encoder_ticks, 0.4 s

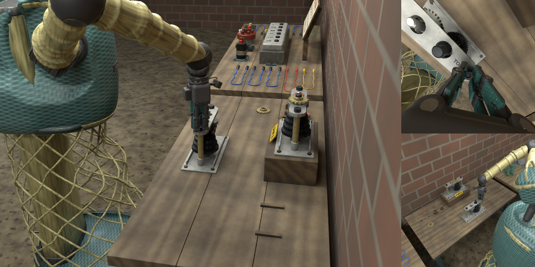R joints 139 52 32 133 -78 -60 -138, 536 -260 163, 0 0 -100, 36 -93 0, 15. Torso joints 646. Base. Camera 663 -1577 784, -8 89 -44, 100 8 -3
3629,2638,2409,3561,1159,1364,478,15,646,0,0,2048

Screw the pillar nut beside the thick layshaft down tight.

3644,2618,2387,3562,1168,1388,776,0,646,0,0,2048
